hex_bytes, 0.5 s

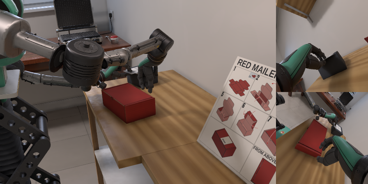R 4 416 1103, 0 100 1, -40 -1 92, 29, tips 15 25 124, 23 68 125, 6 69 125, -10 40 66, -21 39 60. L -84 467 1469, 72 47 51, -38 88 -28, 1, tips 15 -41 124, 24 -57 126, 6 -57 125, -10 -40 66, -21 -39 59. Base. Camera 543, -3 36 93, 100 8 0

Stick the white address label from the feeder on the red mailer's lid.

800800800800800800B378008008008008008008008008008008008008008008007F67C174C800800800FF88077B37E17F58277F77FA8177F98018017CC80F7F97DF800800800
